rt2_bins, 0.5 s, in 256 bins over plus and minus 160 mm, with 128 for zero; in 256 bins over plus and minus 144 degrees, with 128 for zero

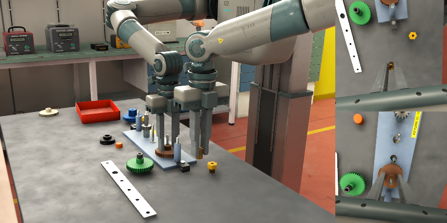R 475 140 841, 0 0 -100, -100 0 0, 36. L 503 367 919, 0 0 -100, -100 0 0, 16. Base. Camera 958 1064 1286, -44 -84 -30, -89 46 0

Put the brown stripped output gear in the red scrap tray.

0 128 128 128 128 128 128 255 128 128 129 128 128 128 255 128 128 128
